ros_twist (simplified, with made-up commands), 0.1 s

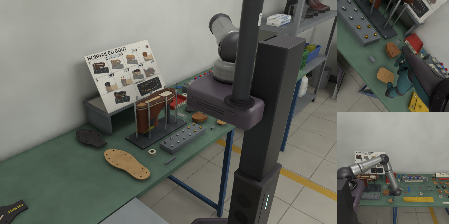R 290 -345 53, 0 0 -100, 94 35 0, 34, tips 15 13 110, 15 81 111, 6 44 74, -10 40 66, -21 39 59. Base. Camera -424 847 846, 60 -63 -49, -73 -69 0

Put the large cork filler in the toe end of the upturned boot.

twist: {linear: {x: 0.003, y: -0.004, z: -0.094}, angular: {x: 0.00, y: 0.00, z: 0.00}}
gripper: {position: 0.034}
thumb: {thumb_x: 0.000, thumb_y: 0.000, thumb_z: 0.000}
index: {index_x: 0.000, index_y: 0.000, index_z: 0.000}
middle: {middle_x: 0.000, middle_y: 0.000, middle_z: 0.000}
ring: {ring_x: 0.000, ring_y: 0.000, ring_z: 0.000}
little: {little_x: 0.000, little_y: 0.000, little_z: 0.000}
cmd_vel: {linear: {x: 0.000, y: 0.000}, angular: {z: 0.00}}
